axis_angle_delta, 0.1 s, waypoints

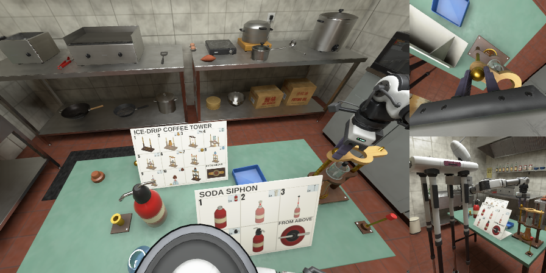R 514 -486 1074, 0 0 -100, 73 -68 0, 28. Base. Head -7 46. Camera 250 -10 1476, 69 -8 -72, -12 -99 0

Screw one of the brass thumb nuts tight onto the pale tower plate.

position: 0.1 0.0 0.1; rotation: 0.00 -0.01 -1.00 27.5; gripper: 0.0
base: 0.0 0.0 0.0
head: -0.1 0.0
